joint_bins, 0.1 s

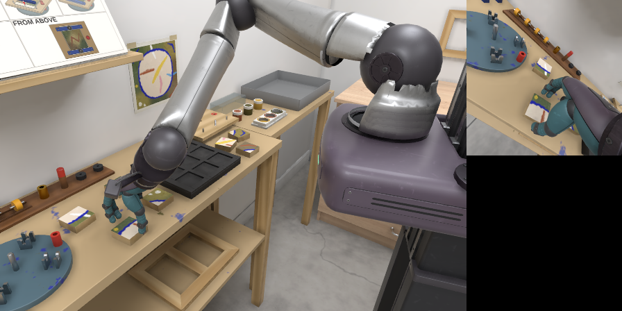R joints 26 81 53 108 45 -63 -63, 534 111 898, 0 0 -100, 97 -22 0, 65, tips 15 7 124, 24 86 126, 6 87 125, -10 40 66, -21 39 60. Torso joints 847. Base. Camera 154 585 1385, 25 -84 -49, -95 -30 2

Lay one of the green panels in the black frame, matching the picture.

129 129 129 128 128 127 127 173 128 128 128 128 128 128 128 128 128 128 128 128 128 128 128 128 128 128 128
